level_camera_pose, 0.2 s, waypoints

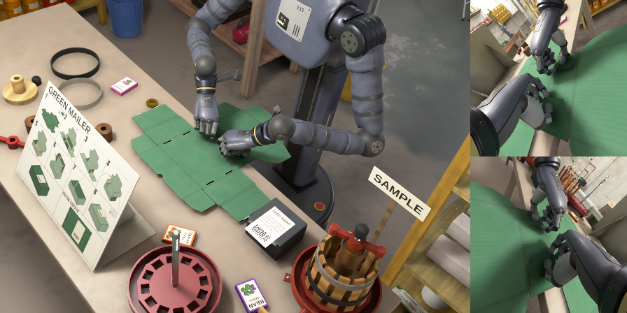R 31 1133 1153, 2 99 -17, 11 -17 -98, 7, tips 18 33 104, 17 65 109, 6 44 74, -10 40 66, -22 39 59. L 97 1134 1077, -16 99 4, 96 17 -23, 6, tips 17 -33 104, 18 -64 109, 6 -43 74, -10 -40 66, -21 -39 59. Base. Camera 1140, 7 73 68, 100 -10 0
R508783538502599483511483402007t500500500i500500500m500500500r500500500l500500500 L524784519484599504596517477006t500500500i500500500m500500500r500500500l500500500 B500500500

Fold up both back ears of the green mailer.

R507782539502598483511482402003t500501501i501495496m500500498r500500498l501500498 L524783519483598505596517477012t501508506i501505496m499500500l499501501
